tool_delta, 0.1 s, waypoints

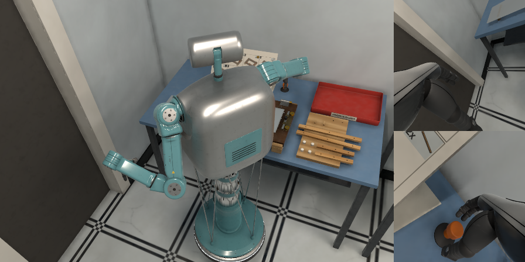R 456 1353 1686, -1 100 -1, 18 1 98, 66, tips 15 6 124, 24 86 125, 6 88 125. L -479 1205 939, 0 100 0, 45 0 -89, 96, tips 15 12 123, 21 -106 124, 4 -106 125. Base. Camera 1401, -7 72 69, 100 9 0

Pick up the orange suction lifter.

R500500514499500500486t501509500i500492500m500492500 L500500500 B500500500
